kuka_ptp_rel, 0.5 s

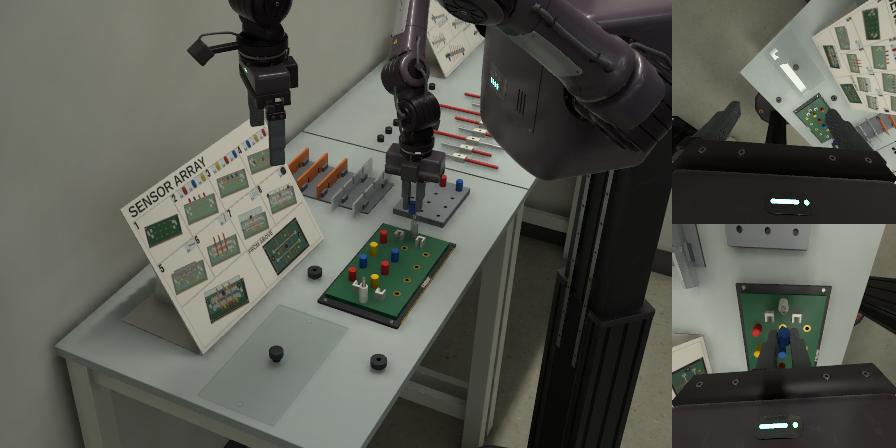R joints 20 96 -87 136 -29 -36 57, 147 -317 962, 0 0 -100, -79 62 0, 14. L joints 131 1 -117 74 -78 46 159, 512 -12 1336, 0 0 -100, 0 -100 0, 110. Torso joints 935. Base. Camera 764 1111 1967, -25 -79 -56, -95 30 0

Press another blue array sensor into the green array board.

R: PTP_REL {A1 -1.09, A2 -12.31, A3 0.26, A4 -10.25, A5 0.19, A6 -2.35, A7 5.27}
R: GRIP(0.5)
L: PTP_REL {A1 0.08, A2 0.22, A3 0.19, A4 0.39, A5 0.00, A6 -0.16, A7 0.22}
